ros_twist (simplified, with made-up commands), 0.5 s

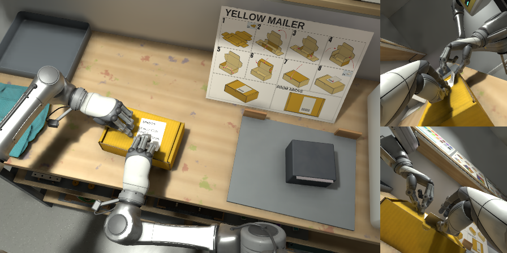R 500 188 95, 82 0 -57, 57 -1 82, 20, tips 16 32 134, 25 68 135, 7 68 135, -11 44 71. L 542 251 76, -4 -57 -82, 6 82 -57, 0, tips 19 -50 132, 27 -57 137, 6 -48 131, -11 -44 67. Base. Camera 166 0 969, 43 8 -90, 22 -98 2

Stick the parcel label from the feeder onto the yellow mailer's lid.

right_twist: {linear: {x: -0.003, y: 0.000, z: -0.004}, angular: {x: 0.00, y: 0.00, z: 0.00}}
right_gripper: {position: 0.012}
right_thumb: {thumb_x: 0.001, thumb_y: 0.007, thumb_z: 0.000}
right_index: {index_x: 0.000, index_y: -0.007, index_z: 0.000}
right_middle: {middle_x: 0.001, middle_y: -0.008, middle_z: -0.002}
right_ring: {ring_x: 0.000, ring_y: 0.000, ring_z: 0.000}
left_twist: {linear: {x: 0.000, y: 0.000, z: 0.000}, angular: {x: 0.00, y: 0.00, z: 0.00}}
left_gripper: {position: 0.000}
left_thumb: {thumb_x: 0.000, thumb_y: 0.000, thumb_z: 0.000}
left_index: {index_x: 0.000, index_y: 0.000, index_z: 0.000}
left_middle: {middle_x: 0.000, middle_y: 0.000, middle_z: 0.000}
left_ring: {ring_x: 0.000, ring_y: 0.000, ring_z: 0.000}
cmd_vel: {linear: {x: 0.000, y: 0.000}, angular: {z: 0.000}}
